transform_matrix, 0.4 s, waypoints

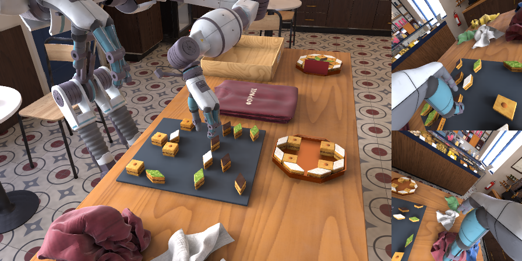R 573 -391 407, 0 0 -100, 100 0 0, 119, tips 21 -14 152, 30 130 154, 6 130 155. L 588 -60 85, 2 -1 -100, -97 24 -2, 21, tips 21 -29 153, 22 -87 155, 8 -54 93. Base. Camera 1122 -764 652, -53 65 -54, 79 61 -5
right matrix: 0.000 1.000 0.000 0.573 1.000 0.000 0.001 -0.391 0.001 0.000 -1.000 0.407; gripper: 0.119; thumb: 0.021 -0.014 0.152; index: 0.030 0.130 0.154; middle: 0.006 0.130 0.155
left matrix: -0.241 -0.970 0.020 0.588 -0.971 0.241 -0.010 -0.060 0.005 -0.021 -1.000 0.085; gripper: 0.021; thumb: 0.021 -0.029 0.153; index: 0.022 -0.087 0.155; middle: 0.008 -0.054 0.093
base: 0.000 0.000 0.000

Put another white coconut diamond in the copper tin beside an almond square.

right matrix: 0.001 1.000 0.000 0.573 1.000 -0.001 0.000 -0.391 0.000 0.000 -1.000 0.406
left matrix: -0.157 -0.987 0.016 0.474 -0.987 0.157 -0.017 -0.084 0.014 -0.019 -1.000 0.069; thumb: 0.022 -0.029 0.153; middle: 0.008 -0.055 0.093
